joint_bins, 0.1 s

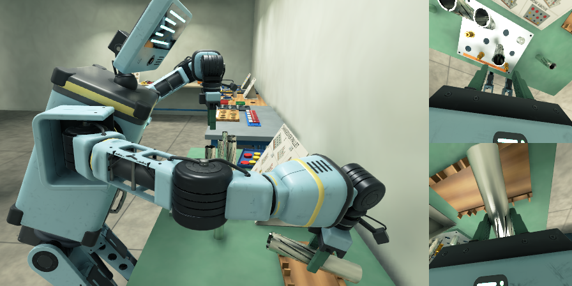R joints 113 47 -93 60 -75 96 -149, 563 -393 111, -23 20 -95, -32 -94 -12, 41. L joints 145 30 -91 114 119 -92 85, 380 92 311, 1 0 -100, 3 -100 0, 53. Torso joints 427. Base. Camera 277 -885 542, 11 95 -29, 99 -11 2

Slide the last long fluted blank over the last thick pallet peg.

125 125 131 124 138 135 135 3 132 120 132 113 133 120 124 141 128 128 128 128
